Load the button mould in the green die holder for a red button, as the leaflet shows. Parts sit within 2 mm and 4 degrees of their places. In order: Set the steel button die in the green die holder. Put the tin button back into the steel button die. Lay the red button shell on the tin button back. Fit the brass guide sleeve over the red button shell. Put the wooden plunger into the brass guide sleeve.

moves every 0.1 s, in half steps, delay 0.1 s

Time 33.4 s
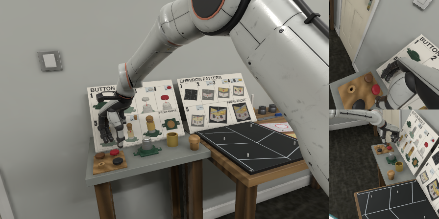C515 R444576424500600500426501568062t521525677i534608678m509608678r486558593l470555584e527481324

R502504499
R504502498
hold
hold
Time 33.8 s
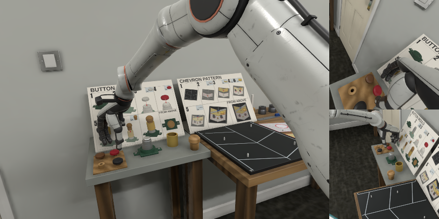C515 R443578424500600500426500568062t521525677i534608678m509608678r486557594l470555584e527481324

R502506499t500506500i500495500m500495500
R504516498
R503530496t500505500i500495500m500495500
R501536497t500504500i500495500m500495500
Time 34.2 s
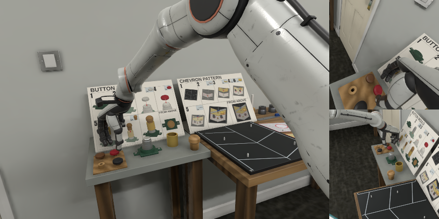C515 R443580424500600500426500568054t521529677i534604678m509604678r486557594l470555584e526481325

R501530497t500504500i500495500m500495500
R502514499t500505500i500495500m500495500
R502504499t500505500i500495500m500495500
Rt500505500i500495500m500495500
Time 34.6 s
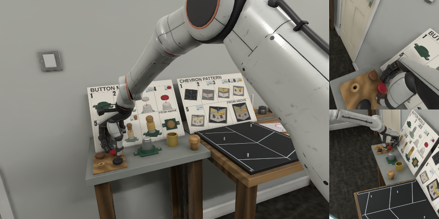C515 R443586423500600500426500568043t521534677i534598678m509598678r486557594l470555584e525483326

R502500499t500506499i500495500m500495500
Rt500501499i500495500m500495500
Ri500495500m500495500
Ri500495500m499500500
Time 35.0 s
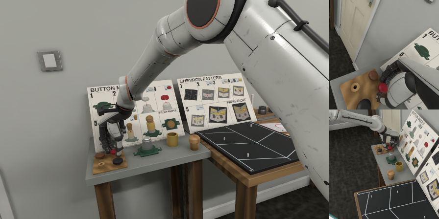C515 R443586423500600500426500568034t522537677i534591678m509592678r486557594l470555584e525483326

Ri500495500m500501500
Ri500495500
Ri500494500
Rt500503500i500498499m500498499
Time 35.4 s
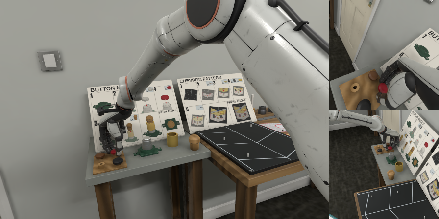C515 R443586424500600500426500568032t521536676i534586678m509592678r486557594l470555584e525483326

R502496499t500508499i499497499m500496499r500500498l501500498
R504490498t501513498i499496498m499494498r500500496l501501496
R507476501t501513497i499495498r500500496
R517460503t501513497i499493498m500493498r500500496l501501496
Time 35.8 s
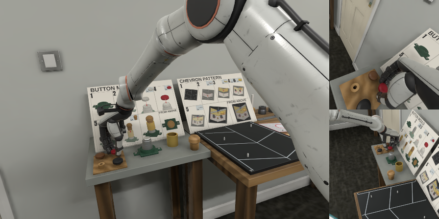C515 R443586423500600500426500568029t521538677i534585678m509591678r486557591l470556582e526483326

R541450506r500500496l501501497
R565444509r499500496l501501497
R586450515r499501496l500501497
R594456517499500498500
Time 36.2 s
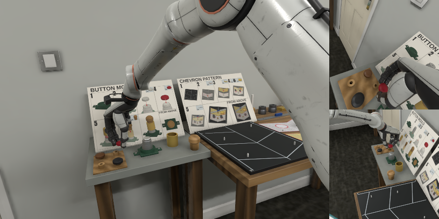C515 R452576425499600500426499568028t522539676i534584678m509591678r486558586l470557578e531478323

R595470515r500501496l500501497
R585482513
R564502510r500501497l500501497
R541516506
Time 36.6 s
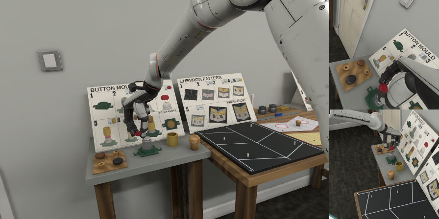C515 R471569428500600501426499568028t522539676i534584678m509591678r486558582l469558574e540473320

R521518501r499502498
R507508501
R502502499
hold
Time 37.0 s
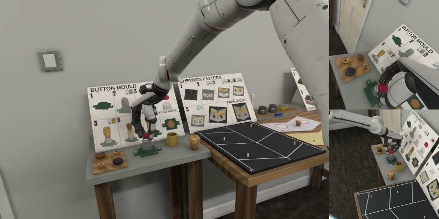C515 R476572429500600500426500568028t522539676i534584678m509591678r485560579l469559572e541473321

hold
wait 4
R500498496501500502500
R499500494502500504500
R500500491503500505500
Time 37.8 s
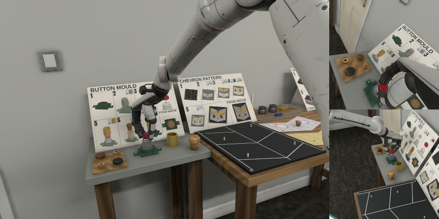C515 R476573429500600500426500568028t522539676i534584678m509591678r485560579l469559572e541473320

R500500491
R500500496
R499504498501500502500
R500506500
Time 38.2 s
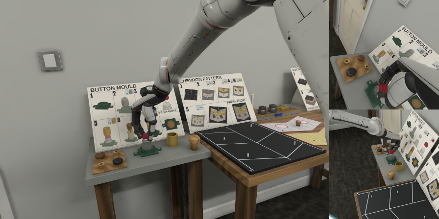C515 R476573428498600501426497568028t522539676i534584678m509591678r485560579l469559572e542472319

R502508499
R501506497
R501504497
hold
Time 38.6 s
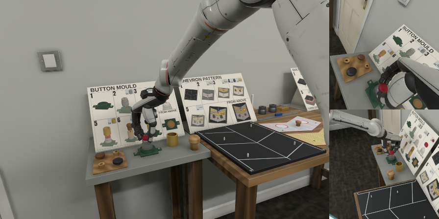C515 R476575428497600502426497568028t522539676i534584678m509591678r485560579l469559572e542473320

hold
hold
Rt500506499i499497500m500496499
Rt500499500i500499500m500499500
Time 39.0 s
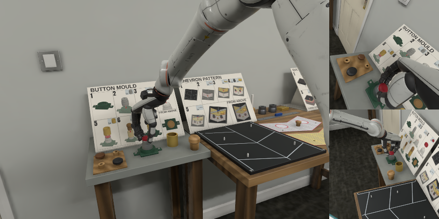C515 R476575428497600502426497568028t522539676i534584678m509591678r485560579l469559572e542473320

Ri500501500m500501500
Rt500499500i500502500m500502500
R502494499t500499500i500503500m500503500
R504488500t500498500i500503500m500503500
